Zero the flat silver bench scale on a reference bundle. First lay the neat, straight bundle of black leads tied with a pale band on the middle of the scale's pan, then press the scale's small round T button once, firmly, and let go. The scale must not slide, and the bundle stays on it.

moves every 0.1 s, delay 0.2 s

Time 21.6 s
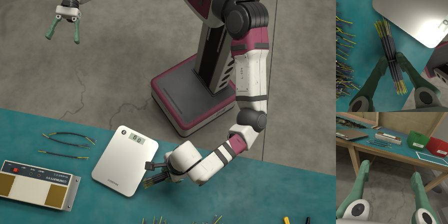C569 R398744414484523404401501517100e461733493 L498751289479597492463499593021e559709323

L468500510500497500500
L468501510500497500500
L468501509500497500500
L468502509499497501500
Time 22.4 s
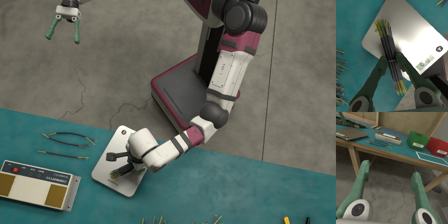C569 R398745414484523404401501517100e461733493 L471752297480597490455500589021e535712328

L488514503
L496511501
L500508500
L501505500500500500525
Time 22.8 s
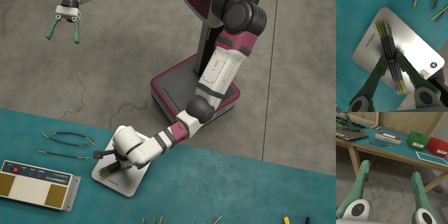C569 R398745415484523404401501517100e461733493 L461759299480598490454500589021e526712332

L500503501
L500501501
hold
hold
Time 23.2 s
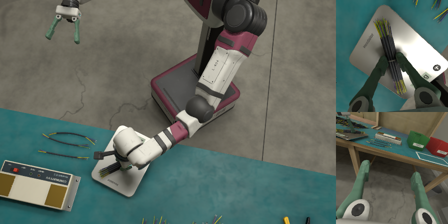C569 R399744415484523404401501517100e461733493 L461761299480598490454500589022e526712332

hold
hold
hold
hold
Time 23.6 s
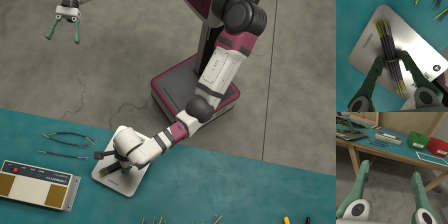C569 R398745414484523404401501517100e461733493 L461761299480598490454500589046e526712332

hold
L500487501
L500475504500500501460
L500472515498503505460
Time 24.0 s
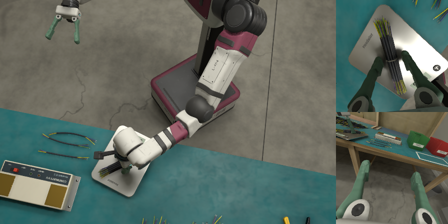C569 R398745414484523404401501517100e461733493 L461760300480598490454500589046e526712332

L501476528496506509460
L501485537495508512500
L501495542495510514500
L500506544495510515460
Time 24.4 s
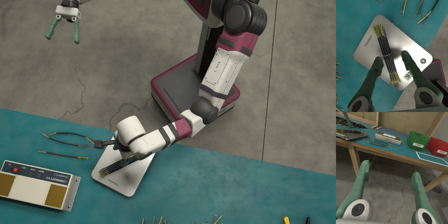C569 R398745415484523404401501517100e461733493 L461749308470594486460500592045e534718334

L498514543496509514465
L495522530498506509500
L493527515500503504500
L494524505
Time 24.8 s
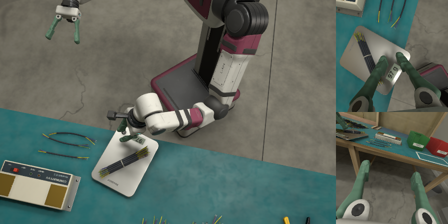C569 R399744415484523404401501517100e461733493 L461752326449585485473501596012e543732346

L496516500
L498509499
L499505500
hold
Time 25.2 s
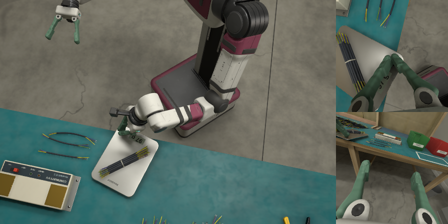C569 R398745414484523404401501517100e461733493 L459761328448584486474500597000e543734350

L500505500
hold
hold
L502496501
L505486502501500500540
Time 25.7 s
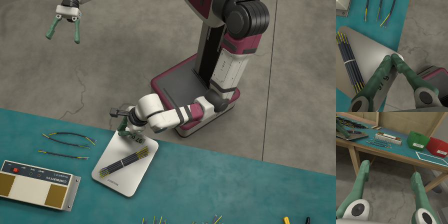C569 R399744415484523404401501517100e461733493 L459761328447584486474500597000e543735350

L509473502500500500540
L514465503500500500540
L516462504500500500540
L516463504500500500540
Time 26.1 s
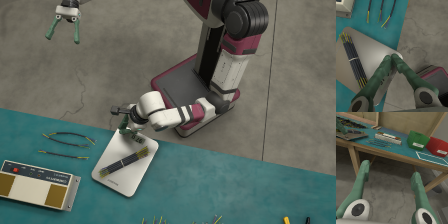C569 R398745415484523404401501517100e461733493 L462753329447584486474500597000e545732345

L513471504500500499540
L510479503500500499540
L505488501500500500540
L502496500501500500540
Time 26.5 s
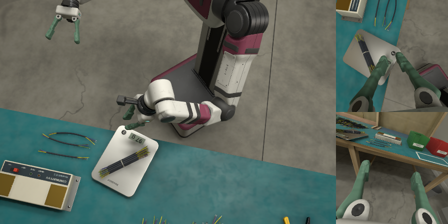C569 R398744415484523404401501517100e461733493 L468739331447584486474500597029e547727338

L500500500501500500540
L500500500500500500540
L500500500500500500539
hold
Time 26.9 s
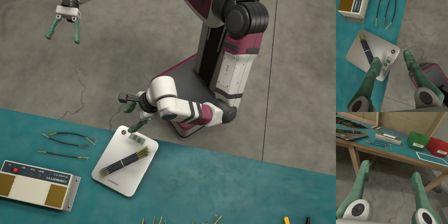C569 R398744414484523404401501517100e461733493 L469737331447584486474500596061e547726337

hold
hold
hold
hold
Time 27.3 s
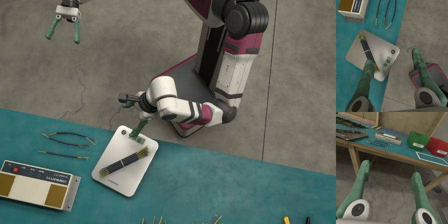C569 R398744415484523404401501517100e461733493 L469737331447584486474499596099e547726337

hold
hold
hold
hold
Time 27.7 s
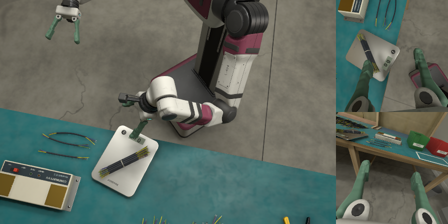C569 R398744415484523404401501517100e461733493 L469737331447584486474500596100e547726337

hold
hold
hold
hold
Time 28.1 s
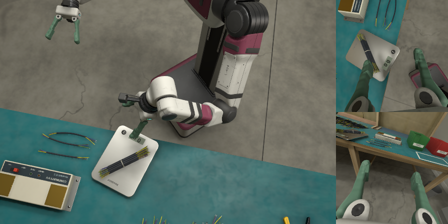C569 R398744415484523404401501517100e461733493 L469737331447584486474500596100e547726337

done
